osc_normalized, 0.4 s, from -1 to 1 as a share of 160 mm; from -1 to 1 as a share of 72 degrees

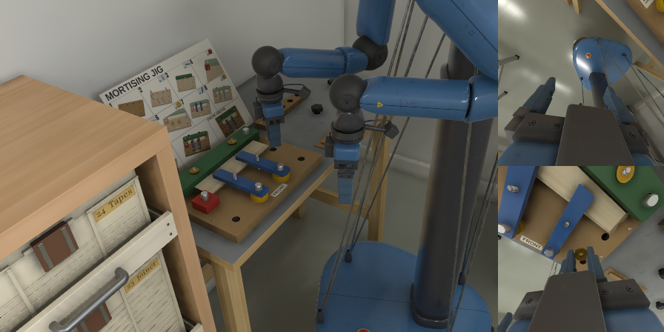R 343 11 901, 0 -1 -100, 36 -93 1, 24. L 139 216 925, 0 0 -100, 0 -100 0, 94. Base. Camera 93 1064 1596, 24 -78 -58, -97 -22 -11

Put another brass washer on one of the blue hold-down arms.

[0.351, 0.514, -0.006, 0.004, 0.000, -0.143, 0.68, 0.000, 0.000, 0.000, 0.000, 0.000, 0.000, -1.00, 0.000, 0.000, 0.000]
